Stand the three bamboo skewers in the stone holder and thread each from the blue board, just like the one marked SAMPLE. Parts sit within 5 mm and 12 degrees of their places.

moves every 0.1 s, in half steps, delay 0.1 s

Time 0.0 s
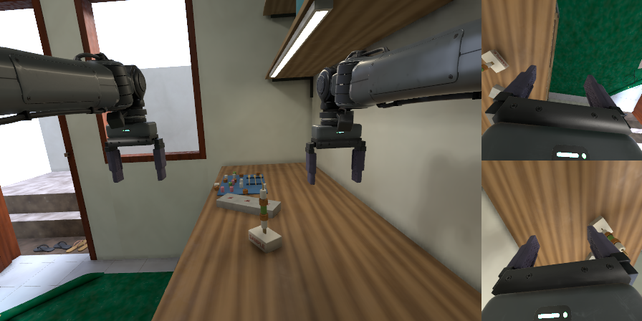C512 R552543375500600500400500502094e560490284 L438536375500600500400500503094e439491285

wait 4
Le512498504
hold
Le509496508
hold
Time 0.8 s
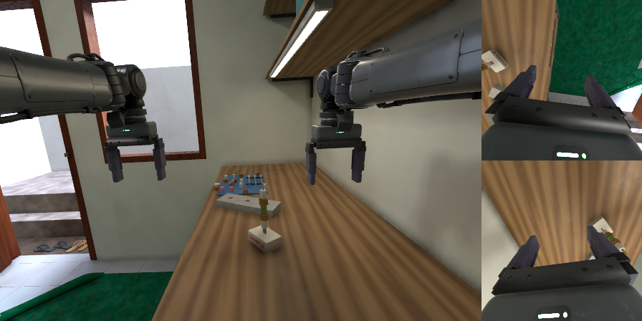C512 R552543375500600500400500502094e560490284 L438536375500600500400500503094e441490286

Le506492513
hold
L498500498e506492513
L492508476500506500500
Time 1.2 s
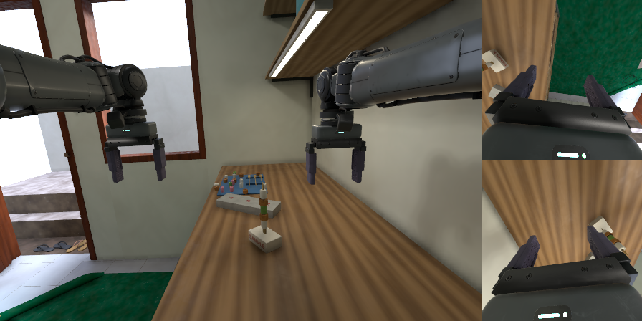C512 R552543375500600500400500502094e560490284 L438536375500600500400500502094e442489289

L483516457500514500500
L473528431500520500500
L469530420500524498500
L479522444500516500500
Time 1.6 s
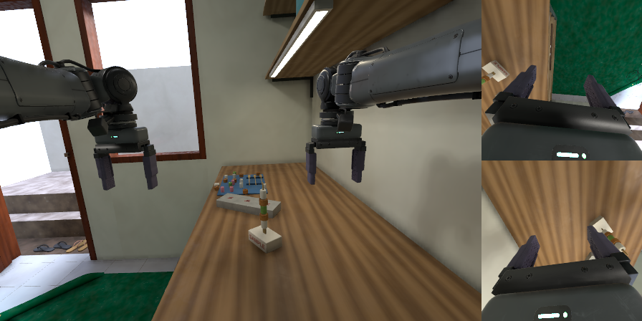C512 R552543375500600500400500502094e560490284 L433540364500600501401500514094e445494277

L491508480500506500500
hold
hold
hold
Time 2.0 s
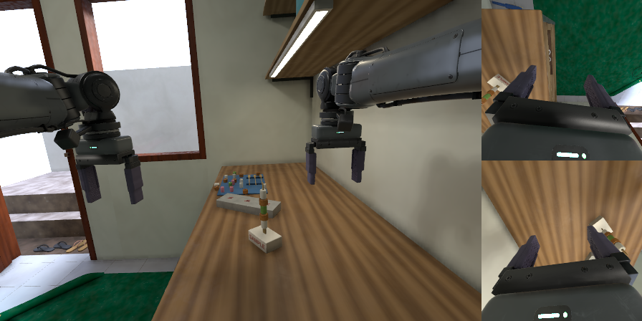C512 R552543375500600500400500502094e560490284 L431542359501600501402500519094e446495275

hold
B501502497
B502506493
B504511487
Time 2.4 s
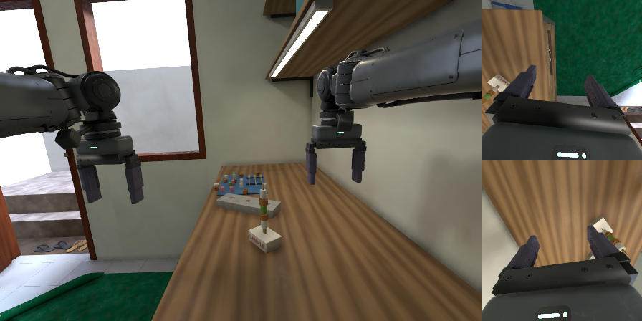C512 R553543375500600500400500503094e559490284 L432542360501600501402500520094e445495276

B506516482
B508520477
B510524471
B512527466
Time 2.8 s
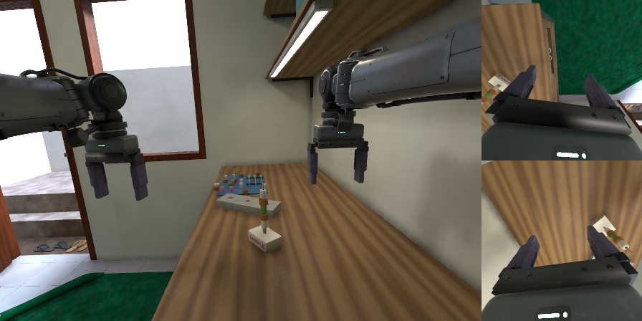C512 R554543374500600500400500509094e554490284 L432542367500600501403500526094e440495284

B513531462
B515535458
B517539453
B518543448
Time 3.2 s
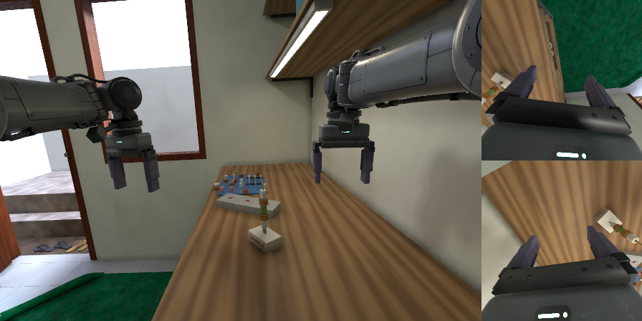C512 R556543374500600500402500521094e545490284 L435542381501600501407500538094e432495299

B519546444
B521549441
B523551438
B525554434
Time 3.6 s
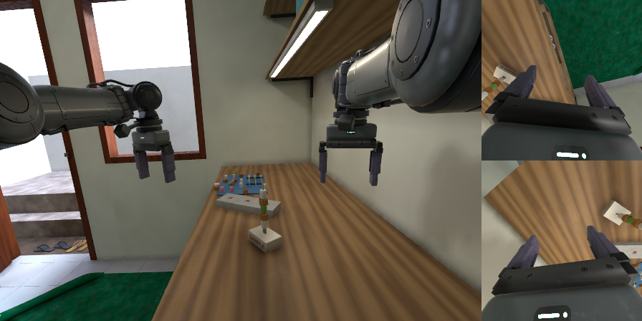C512 R560543372500600500408500538094e532490285 L441542401501600501416500553094e424495321

B526556430
B527559428
B527561426
B528562424
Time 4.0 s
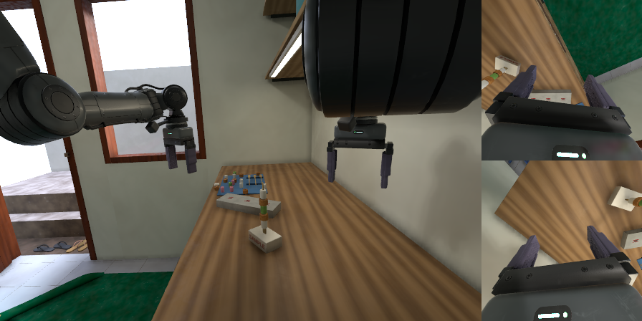C512 R564543369500600500418500557094e518490291 L455542423501600500429500571094e420495350

B529563422
B530564420
B531565419
B531566419
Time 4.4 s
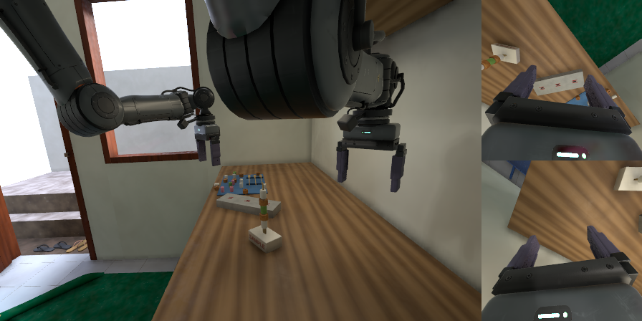C512 R568543365500600500435500576094e504490300 L475542444501600500448500586094e424495382

B531567419
B530566419
B530566418
B531565419
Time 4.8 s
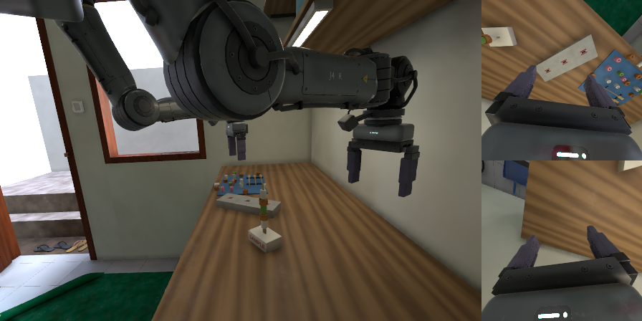C512 R570543360500600500456500590094e492490313 L500542460501600500472500596094e435495412

B530565420
B529564422
B529562424
B528560426
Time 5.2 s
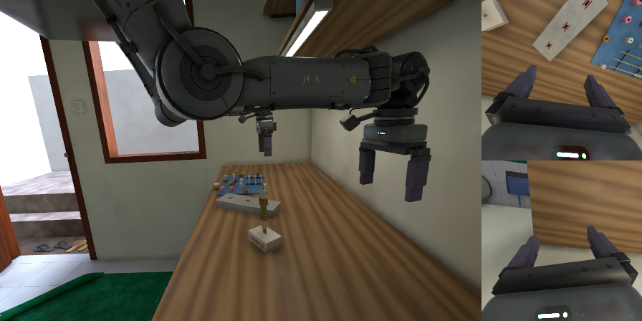C512 R571543355500600500479500598094e485490329 L528542469501600500496500600094e453495438

B527558428
B525557430
B524555433
B523552437
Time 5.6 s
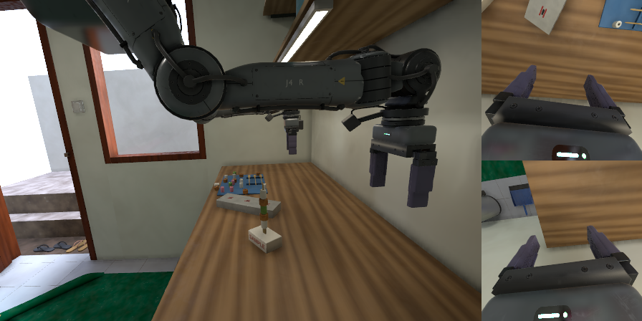C512 R572543350500600500501500600094e481490343 L555542470501600500518500598094e474495457

B522549441
B520545444
B518542448
B517539452
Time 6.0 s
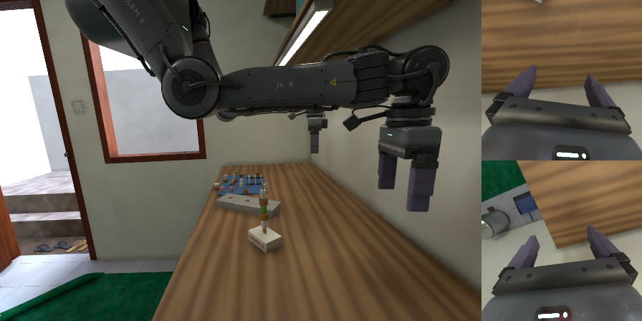C512 R571543346500600500519500598094e481490355 L576542467501600500536500593094e494495469

B515536457
B513532461
B511528466
B510524471
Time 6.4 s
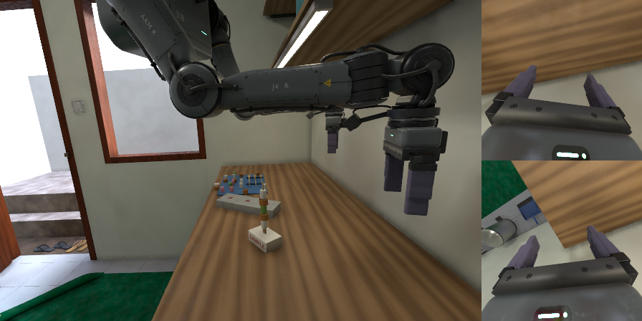C512 R570543343500600500532500595094e481490364 L591542463501600499548500588094e508495475

B508520476
B506516481
B505512486
B503507492
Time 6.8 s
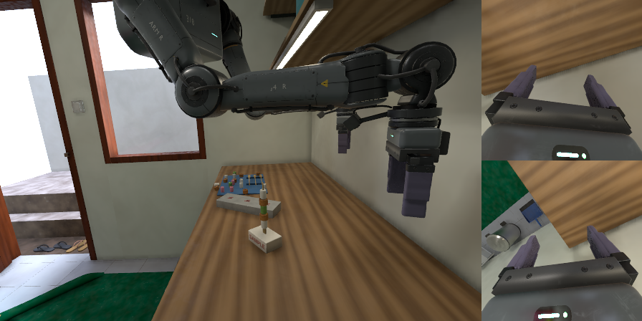C512 R569543341500600500539500592094e482490368 L599542460501600499554500584094e516495477

hold
hold
hold
hold
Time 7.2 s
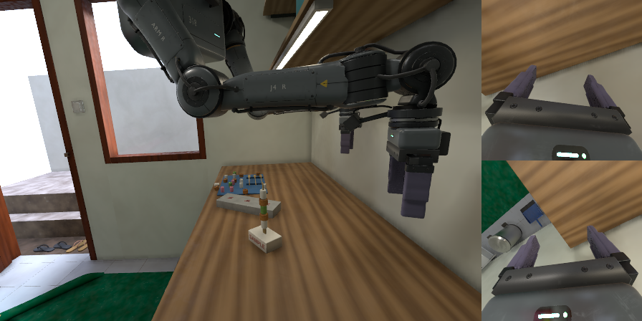C512 R569543341500600500539500592094e482490368 L599542459501600499554500584094e517495477

hold
hold
E502501
E518505
E546514
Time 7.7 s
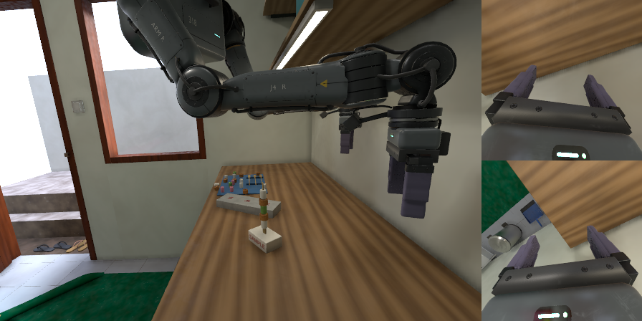C512 R569543341500600500539500592094e482490368 L600542459501600499554500584094e517495477

E580524
E607533
E621537
E618536
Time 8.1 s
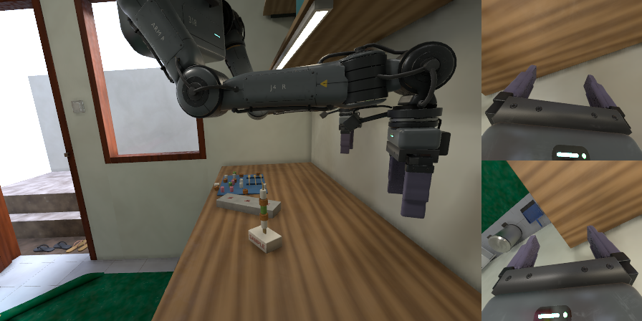C512 R569543341500600500539500592094e483490368 L600542459501600499554500584094e517495477

E598530
E565520
hold
hold
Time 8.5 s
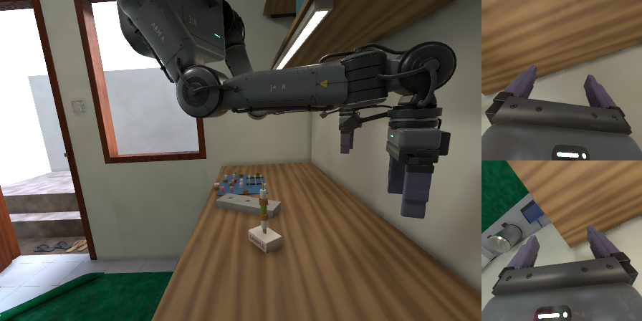C512 R569543341500600500539500592094e482490368 L600542459501600499554500584094e517495477

hold
hold
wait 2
L493514519500500500460
L484530540500500500460
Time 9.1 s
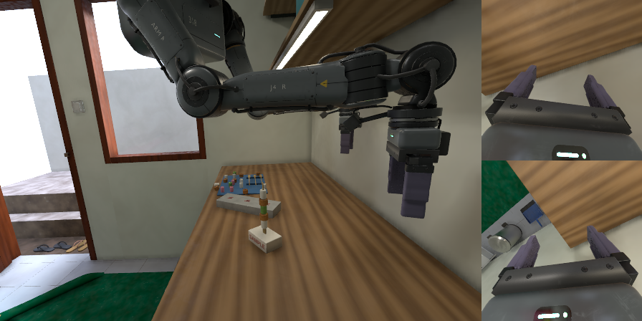C512 R569543341500600500539500592094e482490368 L599542460501600499555500584094e516496478

L474546562500500500460
L470556576500500500460
L468562582500500500460
L466562583500500500460
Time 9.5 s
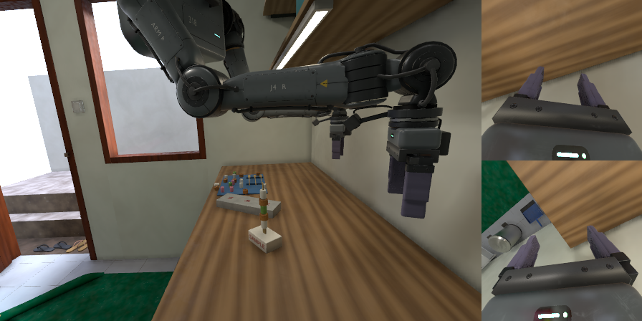C512 R569543341500600500539500592094e483490368 L594553474500600499555500584054e509499488

L456556583502506504464
L447548582506514509500
L438536577510522514500
L432526575514526516500
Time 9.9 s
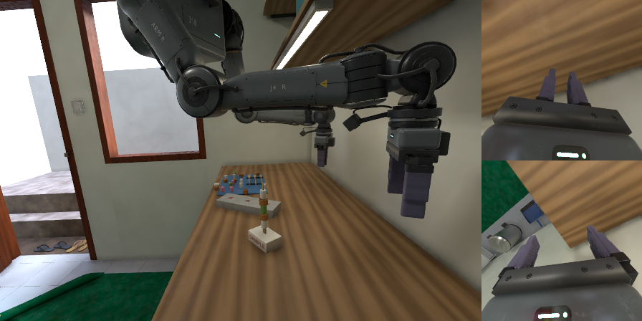C512 R569543341500600500539500592094e483490368 L583565492496600503561500580018e502500497

L430522572515530517500
L432520573518530516500
L433518571519528515500
L432520573519528515500
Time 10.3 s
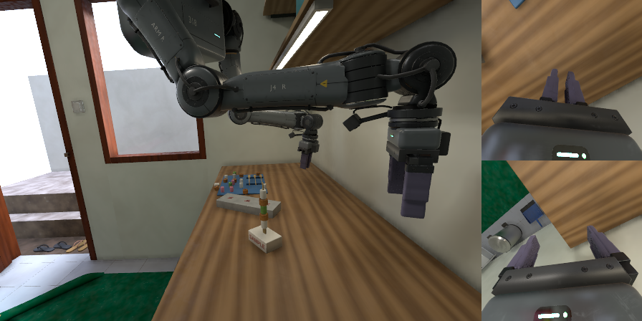C512 R569543341500600500539500592094e483490368 L568570509486598517577500564018e494500506

L433520574519530515500
L435518575520530513500
L437518571521528511500
L435518572522528510500
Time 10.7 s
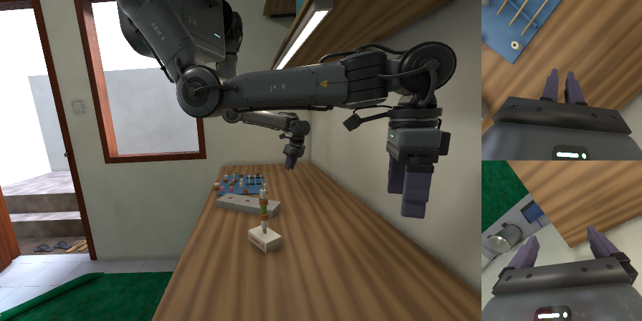C512 R569543341500600500539500592094e483490368 L553574525482592536589500545018e487496524

L436518573521528509500
L437518571521530509500e512438607
L440518571522530507500e528430601
L440518571521528504500e536430588
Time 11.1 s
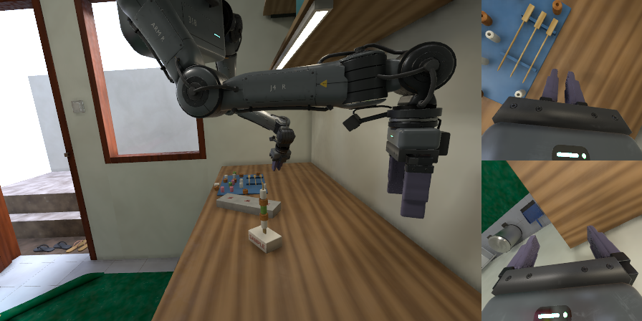C512 R569543341500600500539500592094e483489368 L539578541487583555597500523018e489482547

L439518568519526503500
L447516561519526503500
L458512547515520503500
L473506530509512501500
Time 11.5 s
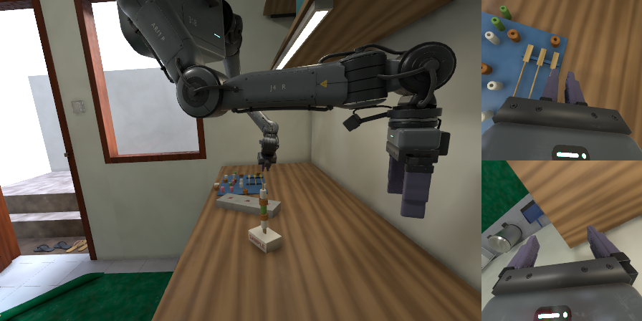C512 R569543341500600500539500592094e483490368 L526582556498573569600500503018e498471558

L487502513504506500500
L495502504
hold
hold
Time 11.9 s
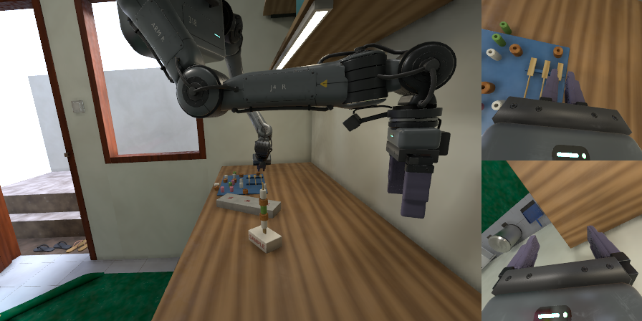C512 R569543341500600500539500592094e482490368 L524583558500571571600500499018e499470559

hold
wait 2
L498516496500502500500
L494532494
L497536493500502500500
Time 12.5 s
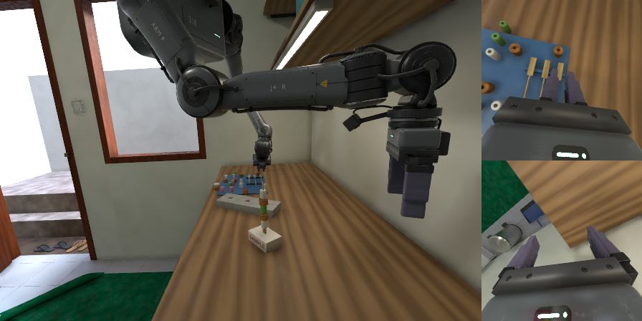C512 R569543341500600500539500592094e482490368 L523585558501571571600500499018e501471557

L498534496
L499530497498502499500
L498524499
L500512500
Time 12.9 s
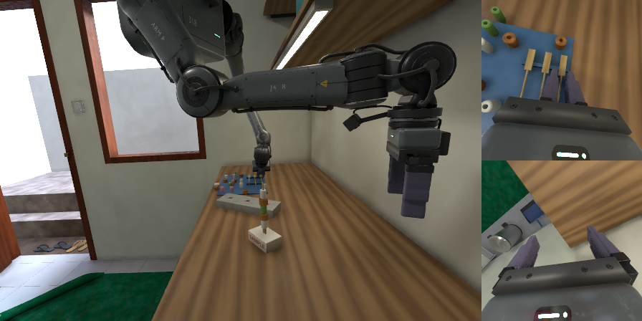C512 R569543341500600500539500592094e482490368 L523592557502571571600500497018e504475554

L500504500
hold
L500500500500500500482
hold
hold
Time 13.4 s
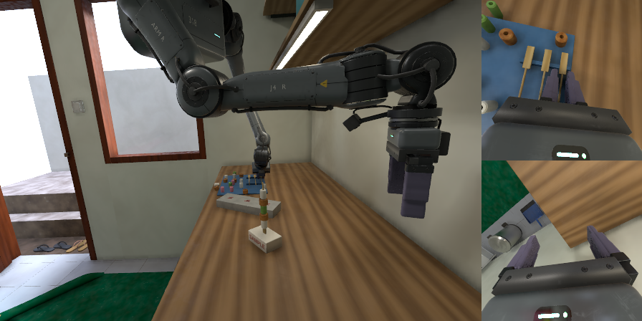C512 R569543341500600500539500592094e482490368 L523593557502571570600500497018e504475554

hold
hold
hold
hold
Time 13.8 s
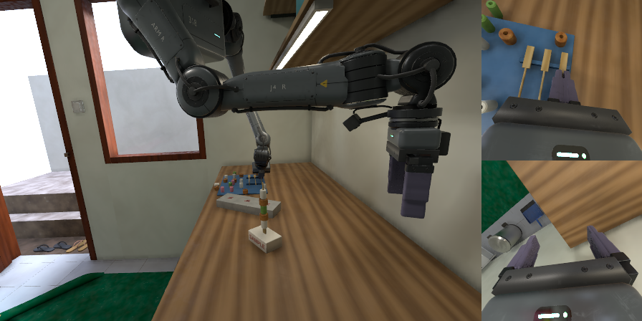C512 R569543341500600500539500592094e483490368 L523593557502571570600500497002e504475554

hold
L499478494
L499456483494502501500
L502454456483506501500
L501462429473510502500
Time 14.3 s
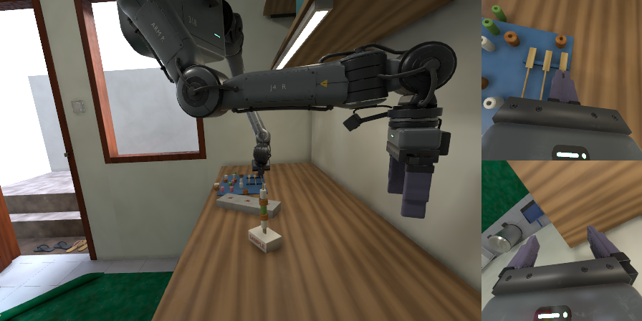C512 R569543341500600500539500592094e483490368 L523587554503574568600500496002e502470559

L501470413467512503500
L501476410466512504500
L500478407466512504500
L498480408466512504500
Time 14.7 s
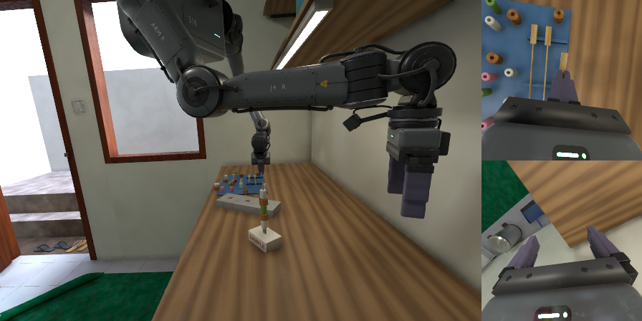C512 R569543341500600500539500592094e483490368 L523581535506588547599500487002e502465563

L499480409465512506500
L499478409465512506500
L499478406467512507500
L499482406466512509500
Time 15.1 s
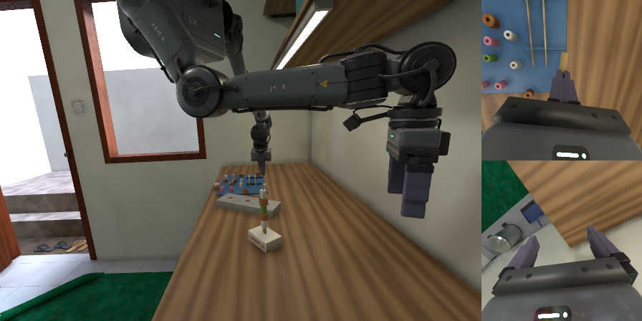C512 R569543341500600500539500592094e483490368 L522576515505597523597500477002e504462564

L499486406466512509500
L496492407467512510500
L495496404466514512500
L495498404466514512500
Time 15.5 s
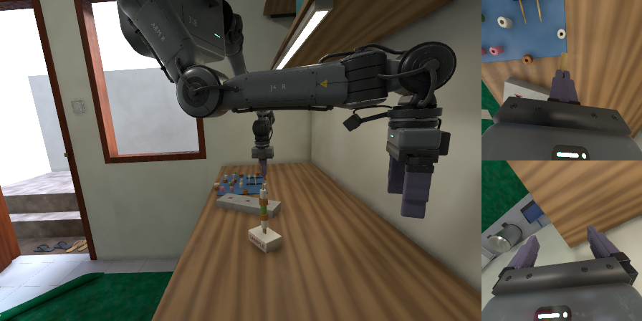C512 R569543341500600500539500592094e482490368 L522573493499600497595500468002e505466561

L497498405468512513500
L494498406468512513500
L494498406467512514500
L493498407469512515500
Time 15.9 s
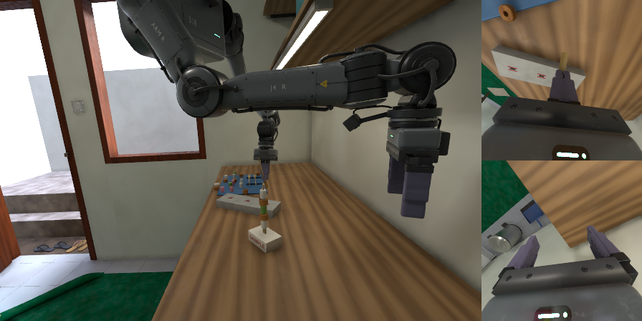C512 R569543341500600500539500592094e482490368 L521573472488596473591500459002e506474554

L495498411471512515500
L496502421474510514500
L497512446482508510500
L497520472490504505500
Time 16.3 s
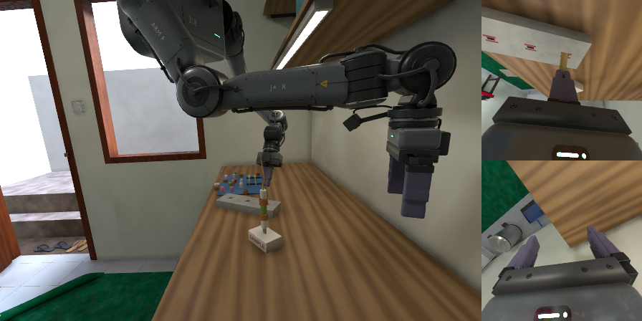C512 R569543341500600500539500592094e482490368 L520573454475586456587500451002e508482545

L499514490493502503500
hold
L502500501
hold
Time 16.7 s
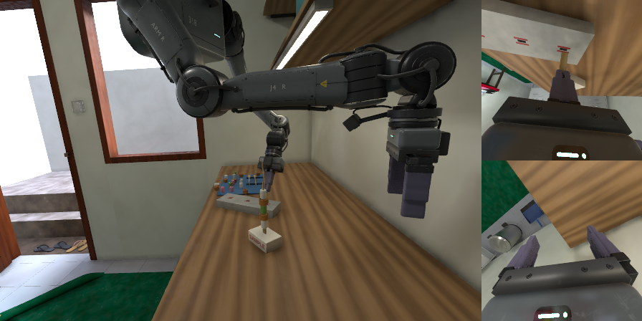C512 R569543341500600500539500592094e482490368 L519576452473584453586500450002e508483543

hold
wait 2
L499502502
L497504505
L496504507
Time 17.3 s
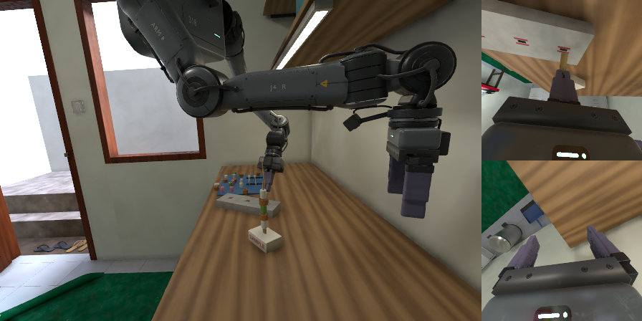C512 R569543341500600500539500592094e483490368 L519576452473584453587500450002e508483544

L498504503
L499506502
L498508499
L498506499
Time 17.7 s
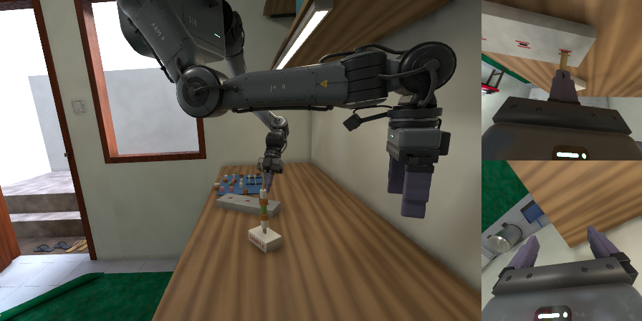C512 R569543341500600500539500592094e483490368 L519577453473584453587500450002e508483544

L499504497
hold
L498502499497500501500
L500502500493500503500
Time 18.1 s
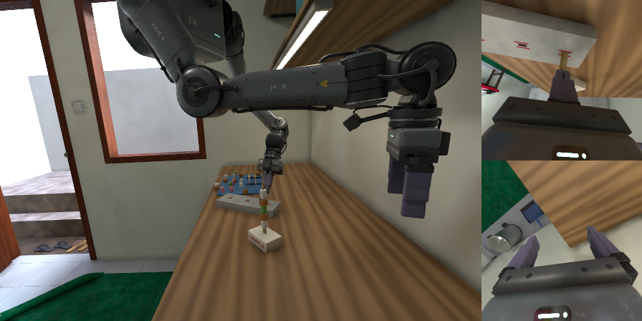C512 R569543341500600500539500592094e482490368 L518578452473583452587500450002e507483543

L502502504491500506500
L504502505487500509500
L504502505486500507500
L504504505487500506500
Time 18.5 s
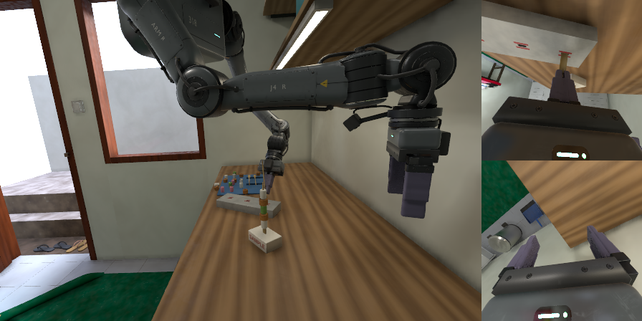C512 R569543341500600500539500592094e483490368 L519578453468577445587500450002e508483543

L504504505488500507500
L502504504491500506500
L502506504492500505500
L501510503
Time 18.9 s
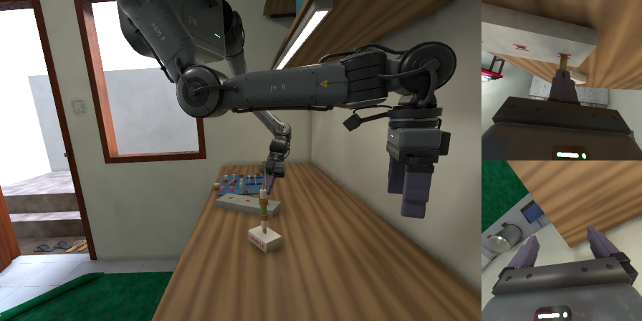C512 R569543341500600500539500592094e482490368 L520580454465571439587500450002e509483542

L499512502
L500512500
L500512500
L500510500
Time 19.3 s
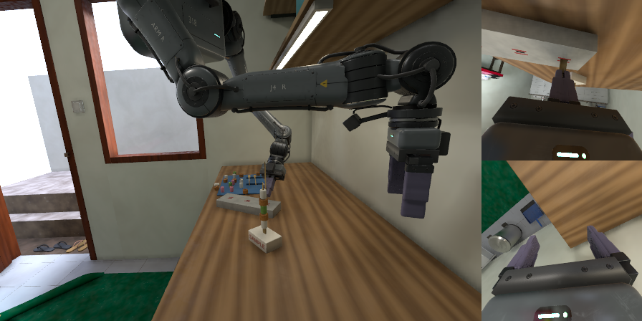C512 R569543341500600500539500592094e482490368 L520582454465571439587500450002e509484541

L500510500
L500510500
L500508500
L500504500
